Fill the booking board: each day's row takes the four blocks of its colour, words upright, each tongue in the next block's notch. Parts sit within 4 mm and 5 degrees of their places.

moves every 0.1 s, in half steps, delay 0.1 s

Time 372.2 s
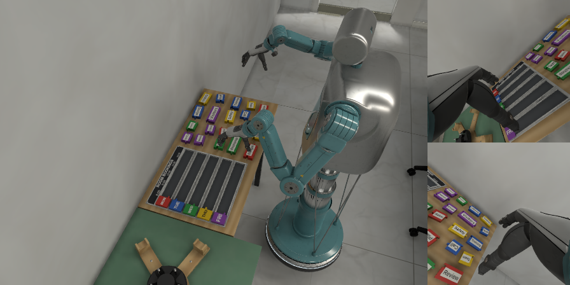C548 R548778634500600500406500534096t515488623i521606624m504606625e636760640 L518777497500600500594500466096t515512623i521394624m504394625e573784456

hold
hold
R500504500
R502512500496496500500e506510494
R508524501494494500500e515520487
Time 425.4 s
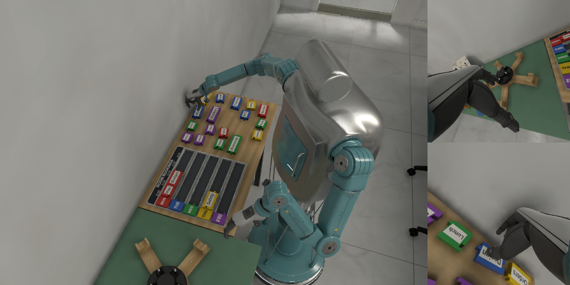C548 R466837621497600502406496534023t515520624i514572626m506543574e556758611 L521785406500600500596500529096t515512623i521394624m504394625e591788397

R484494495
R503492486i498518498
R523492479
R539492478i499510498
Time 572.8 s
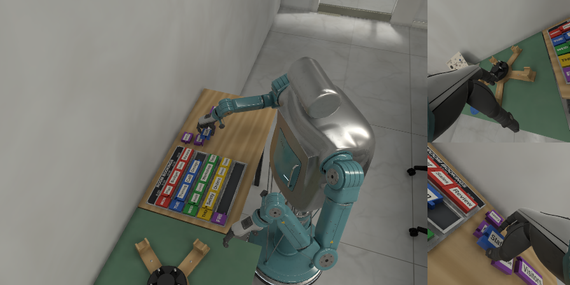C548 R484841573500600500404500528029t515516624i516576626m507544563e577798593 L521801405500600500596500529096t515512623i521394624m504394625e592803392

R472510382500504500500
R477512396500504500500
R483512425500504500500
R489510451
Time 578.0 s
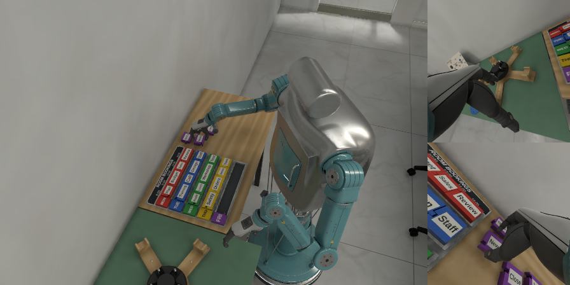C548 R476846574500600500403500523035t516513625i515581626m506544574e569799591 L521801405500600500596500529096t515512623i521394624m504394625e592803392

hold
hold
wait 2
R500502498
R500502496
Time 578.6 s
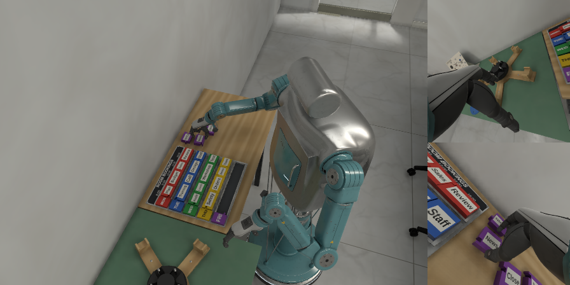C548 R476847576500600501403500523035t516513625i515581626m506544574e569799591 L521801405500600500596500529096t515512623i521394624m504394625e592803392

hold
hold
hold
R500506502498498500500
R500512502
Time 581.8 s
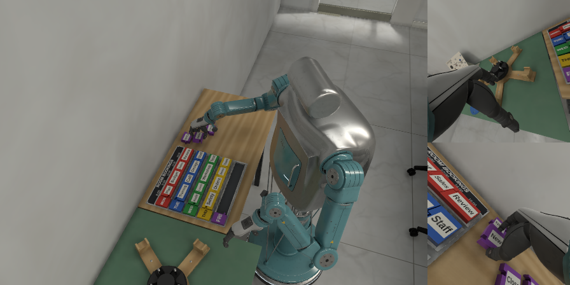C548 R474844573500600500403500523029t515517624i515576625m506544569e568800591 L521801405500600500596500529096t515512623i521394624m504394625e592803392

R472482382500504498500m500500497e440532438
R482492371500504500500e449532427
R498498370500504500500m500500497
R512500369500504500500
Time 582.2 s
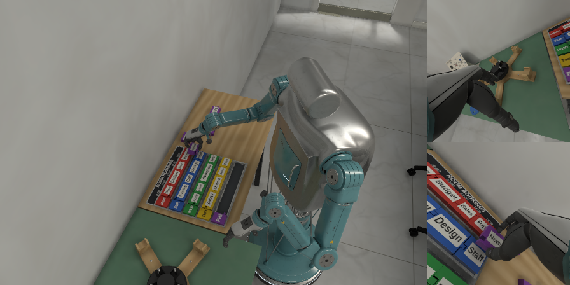C548 R469841545500600500403500526029t515517624i516576625m506544565e555807574 L521801405500600500596500529096t515512623i521394624m504394625e592803392

R524500369500504500500
R534500374m500501498
R544500377498502500500e499514426
R552500379498504500500e490506443
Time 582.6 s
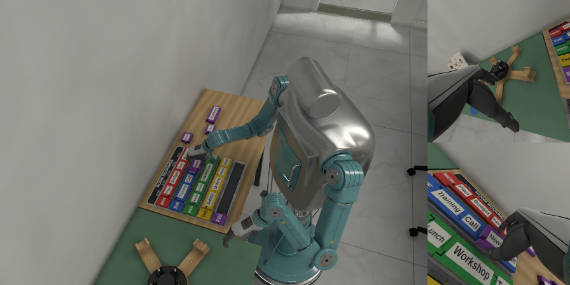C548 R475841521500600500404500528029t515517624i516576625m506545563e554811560 L521801405500600500596500529096t515512623i521394624m504394625e592803392

R560500382500504500500e481500455
R563500386e490502443
R567502388500502500500e509504428
R571504388e521504419
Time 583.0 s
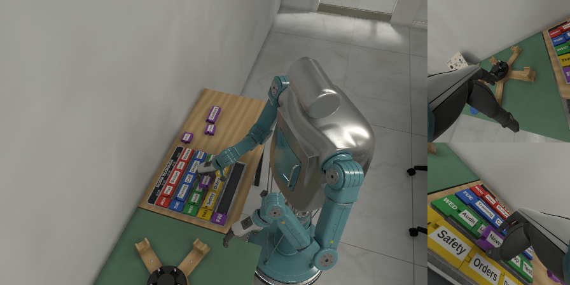C548 R487841496500600500405500530029t515517624i516576625m506545562e552812548 L521801405500600500596500529096t515512623i521394624m504394625e592803392

R571506396498502498500e523498425
R568512408498502498500e506494442
R557514428500502500500e486490463
R539514450e477492478
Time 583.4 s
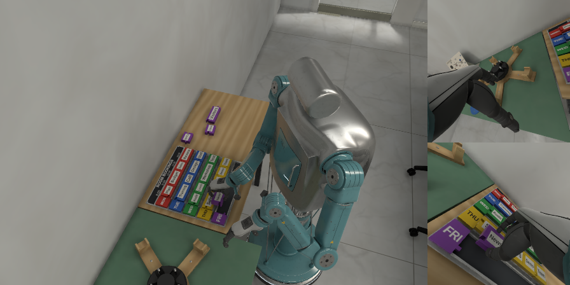C548 R502842475500600500405500532029t515517624i516576625m506545562e555812533 L521801405500600500596500529096t515512623i521394624m504394625e592803392

R522508471e483494487
hold
hold
hold
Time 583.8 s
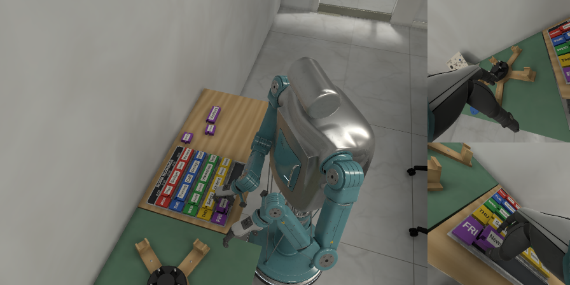C548 R506844470500600500405500532029t515517624i516576625m506545562e552811530 L521801405500600500596500529096t515512623i521394624m504394625e592803392

R500502500
R500504500500500502500t503516497i501484497
R498506500e490498505
R498510500500500502500e488498507
R498512500e490498505
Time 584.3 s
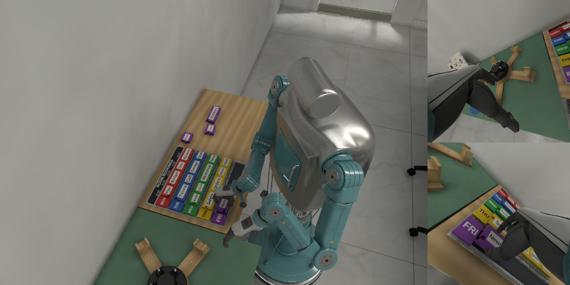C548 R506845470499600500405499532029t517517624i515576625m506545562e551811531 L521801405500600500596500529096t515512623i521394624m504394625e592803392

R502512500e494498506
R502510500t500516497e496498504
R500508500e498500502
R498506500
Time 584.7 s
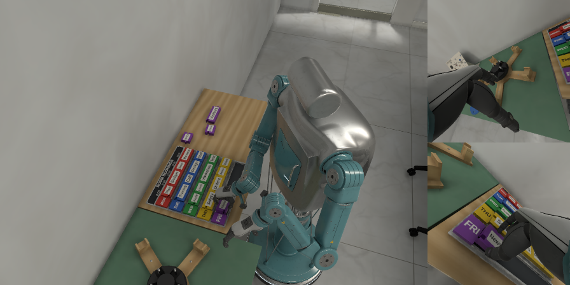C548 R506847470498600500405499532029t517517624i515576625m506545562e550810532 L521801405500600500596500529096t515512623i521394624m504394625e592803392

R498508498
R498510498
R500512500
R500510500
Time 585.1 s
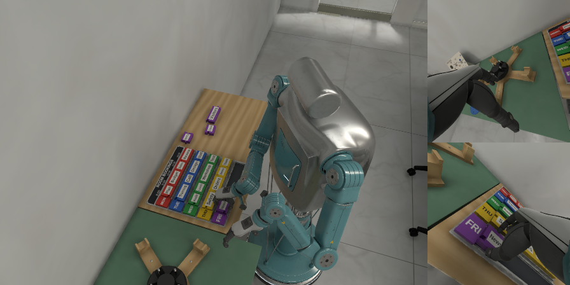C548 R505849470499600500405499532029t516516624i515576625m506545562e550810532 L521801405500600500596500529096t515512623i521394624m504394625e592803392

hold
hold
R500500500
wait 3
Rt500514498i501487498
Rt500506499i500494499
Rt500499500i500501500
Rt500499500
Rt500498500i500502500
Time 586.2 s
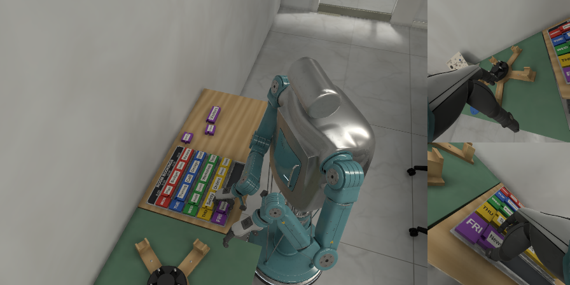C548 R505849470499600500405499532032t515515624i515577625m506545562e550811532 L521801405500600500596500529096t515512623i521394624m504394625e592803392

Rt500498500i500502500
Rt500497500i500503500
hold
Rt500499500m500499505
R500482500t500501500m500498507
R500462502t500501500m500499509
R489458515m500500506
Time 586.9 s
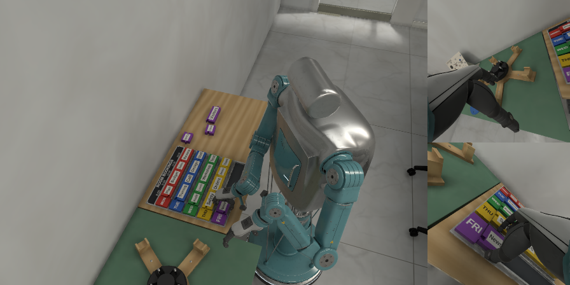C548 R505848470499600500405499532036t515512624i515580625m506544566e550811532 L521801405500600500596500529096t515512623i521394624m504394625e592803392

R478468535m500500505
R458480563m500500503
R442488590e475498577
R433494608e474494593
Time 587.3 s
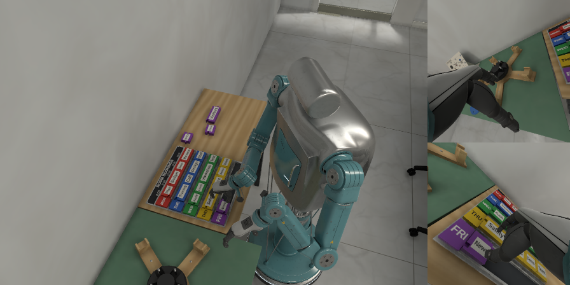C548 R501841477499600500405499532035t515513624i515581625m506543573e547810537 L521801405500600500596500529096t515512623i521394624m504394625e592803392

R435498612e480490597
R439500614e488486595
R440500616e492480596
R444500617e496474594
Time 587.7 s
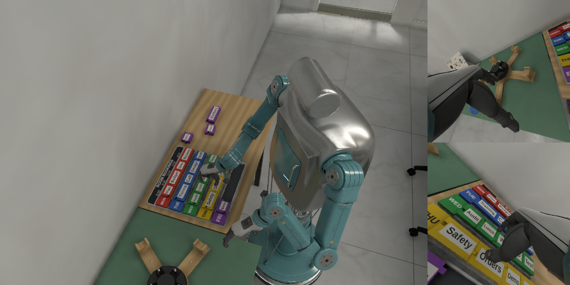C548 R487841500499600500405499532035t515513624i515581625m506543574e543809557 L521801405500600500596500529096t515512623i521394624m504394625e592803392

R448500619e500468592
R452500621e506464593
R458500622e510458591
R464500624
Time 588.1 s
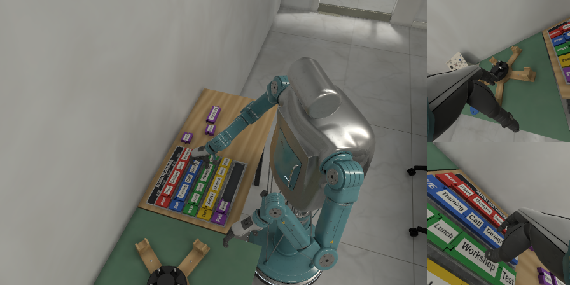C548 R476841525499600500405499532035t515513624i515581625m506543574e543802577 L521801405500600500596500529096t515512623i521394624m504394625e592803392

R470500626
R478500627
R484500629500500498500
R492500630
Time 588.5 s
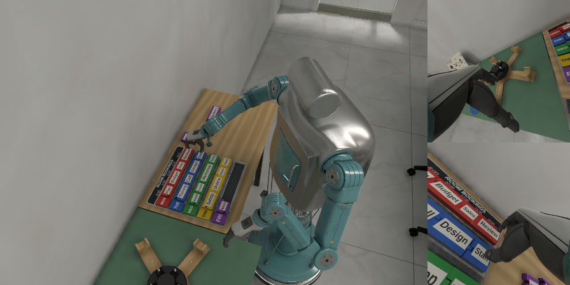C548 R470841555499600500405499532035t515513624i515581625m506543574e549788599 L521801405500600500596500529096t515512623i521394624m504394625e592803392

R502500630e529418572
R514502629
R522500628
R532500622e554440540
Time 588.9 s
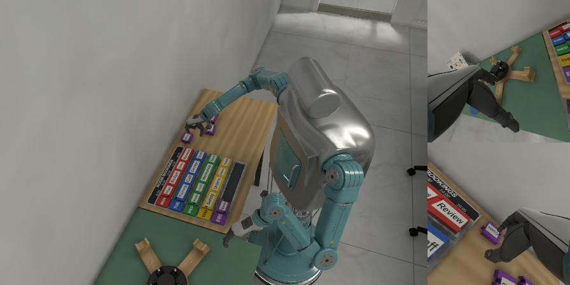C548 R471841582500600499405500532035t515513624i515581625m506543574e556770613 L521801405500600500596500529096t515512623i521394624m504394625e592803392

R542500619e568462526
R557506618e575472519
R565512614502500498500e573476513
R568520601e572498501
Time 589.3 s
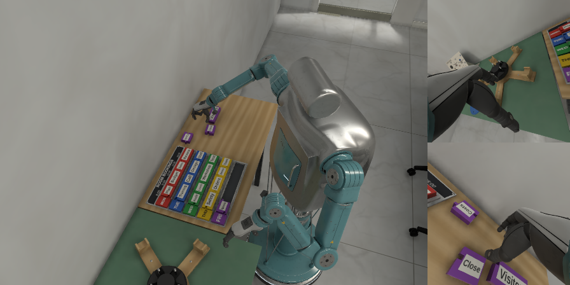C548 R480841607500600499405500532035t515513624i515581625m506543574e571763617 L521801405500600500596500529096t515512623i521394624m504394625e592803392

R565524586e571522489
R552524563e555528486
R535520540e537524486
R517512519e519514491
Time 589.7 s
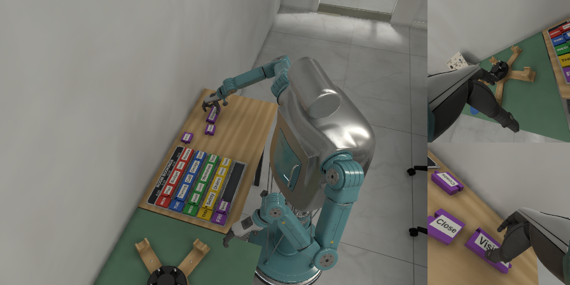C548 R492845622500600500405500532035t515513624i515581625m506543574e581766615 L521801405500600500596500529096t515512623i521394624m504394625e592803392

hold
hold
R500500498
hold
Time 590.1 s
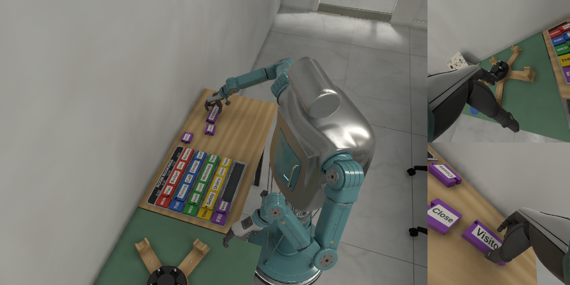C548 R494847625500600500405500532035t515513624i515581625m506543574e583768614 L521801405500600500596500529096t515512623i521394624m504394625e592803392

R500502500
R500508500
R500516498
R500520498
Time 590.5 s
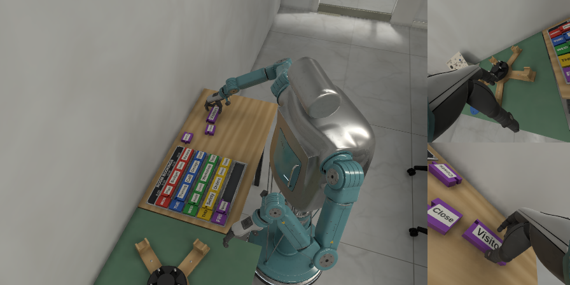C548 R494847625500600500405500532035t515513624i515581625m506543574e583768614 L521801405500600500596500529096t515512623i521394624m504394625e592803392

R500520500500500502500
R500518500
R500514500
hold
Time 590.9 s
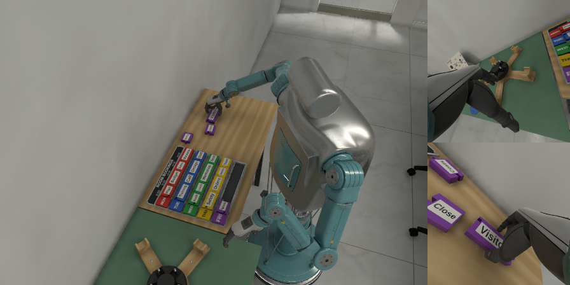C548 R494852624500600500405500532035t515513624i515581625m506543574e582771613 L521801405500600500596500529096t515512623i521394624m504394625e592803392

R500502500
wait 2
Rt500502500i501498500
Rt500505500i501495500
Ri500495500
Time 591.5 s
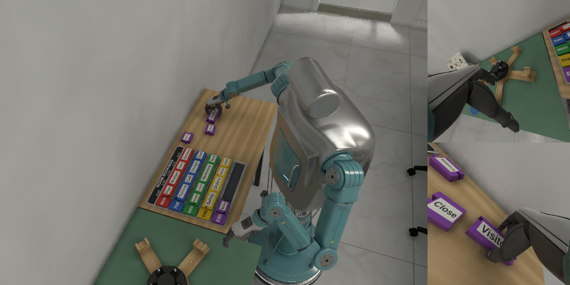C548 R494852624500600500405500532032t516514624i515579625m506543574e582771613 L521801405500600500596500529096t515512623i521394624m504394625e592803392

Rt500504500i500495500
hold
Rt500509499i501491499m500500497
R500498500t501515498i502486498
R500482500t501515498m500500497
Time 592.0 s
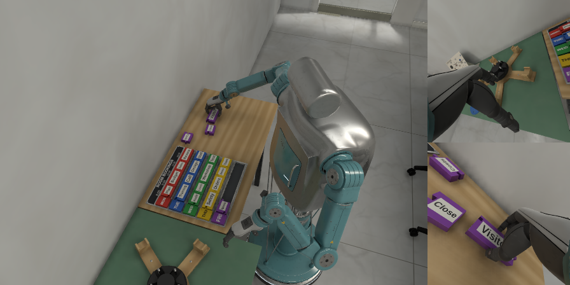C548 R494852624500600500405500532030t515516624i515576625m506543573e582771613 L521801405500600500596500529096t515512623i521394624m504394625e592803392

R500460498t500516497i501484497m500500497
R493452488m500500497
R486456471t501516497m500500497
R472468438m500500497
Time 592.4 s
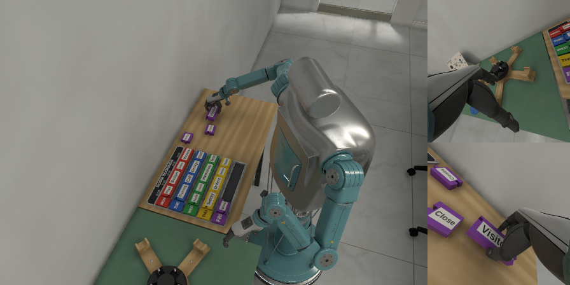C548 R493845623499600500405499532028t515517624i515576625m506543569e583769614 L521801405500600500596500529096t515512623i521394624m504394625e592803392

R462476403
R461486383m500500497e465536488
R470494378
R478500374
